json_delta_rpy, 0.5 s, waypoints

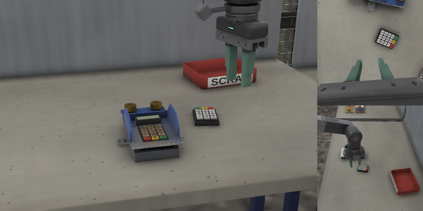R 488 -106 111, -1 -1 -100, 99 -17 0, 40. Base. Camera -78 519 390, 74 -55 -38, -60 -80 -1

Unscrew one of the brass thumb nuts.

{"arm": {"position": {"x": 86.1, "y": 98.8, "z": -5.8}, "rotation": {"roll": 0.6, "pitch": -0.2, "yaw": -47.7}}}
